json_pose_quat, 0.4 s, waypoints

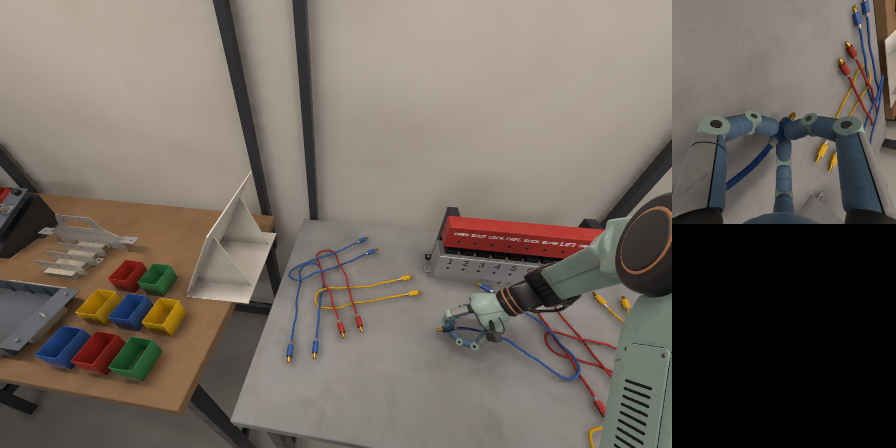R 437 -6 906, -8 65 -75, 81 48 33, 11, tips 0 -15 132, 8 4 129, -14 8 132. Base. Camera 54 222 1561, 75 11 -66, 14 -99 0
{"arm": {"position": [0.437, -0.006, 0.906], "rotation": [0.194, -0.417, -0.839, -0.292], "gripper": 0.011, "thumb": [0.000, -0.015, 0.132], "index": [0.008, 0.004, 0.129], "middle": [-0.014, 0.008, 0.132]}, "base": [0.000, 0.000, 0.000]}

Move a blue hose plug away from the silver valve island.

{"arm": {"position": [0.386, 0.082, 0.907], "rotation": [0.224, -0.345, -0.865, -0.287], "gripper": 0.000, "thumb": [0.000, -0.010, 0.128], "index": [0.012, 0.006, 0.132], "middle": [-0.008, 0.000, 0.126]}}
